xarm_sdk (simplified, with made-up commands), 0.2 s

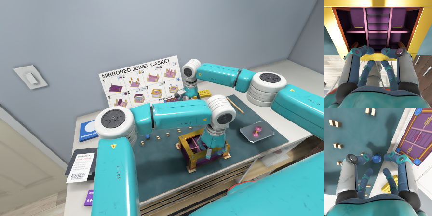R 620 -105 66, 0 0 -100, 87 -50 0, 40, tips 0 -27 123, 27 0 123, 0 26 123, -27 0 123. L 328 -41 88, -2 0 -100, 70 -72 -2, 27, tips 0 20 122, 21 0 122, 0 -21 122, -21 0 122. Base. Camera 93 191 611, 71 -19 -68, -33 -94 -9
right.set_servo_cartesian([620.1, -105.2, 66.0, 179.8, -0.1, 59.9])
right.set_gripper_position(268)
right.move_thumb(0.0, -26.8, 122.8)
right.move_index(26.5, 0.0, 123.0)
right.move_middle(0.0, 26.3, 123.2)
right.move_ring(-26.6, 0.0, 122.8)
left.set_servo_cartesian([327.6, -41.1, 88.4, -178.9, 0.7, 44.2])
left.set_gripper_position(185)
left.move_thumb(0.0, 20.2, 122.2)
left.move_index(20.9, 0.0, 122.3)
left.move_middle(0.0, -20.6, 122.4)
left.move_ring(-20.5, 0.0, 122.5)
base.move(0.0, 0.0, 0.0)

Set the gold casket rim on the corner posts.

right.set_servo_cartesian([620.1, -105.1, 65.9, 179.8, -0.1, 59.9])
right.set_gripper_position(266)
right.move_thumb(0.0, -26.9, 122.8)
right.move_index(27.2, 0.0, 123.0)
right.move_middle(0.0, 25.6, 123.1)
right.move_ring(-26.8, 0.0, 122.7)
left.set_servo_cartesian([327.7, -40.8, 88.1, -179.0, 0.6, 44.3])
left.set_gripper_position(85)
left.move_thumb(0.0, -3.1, 107.8)
left.move_index(-14.1, -3.0, 98.3)
left.move_middle(0.0, 12.4, 100.4)
left.move_ring(15.5, -3.0, 96.5)
base.move(0.2, 0.0, 0.0)
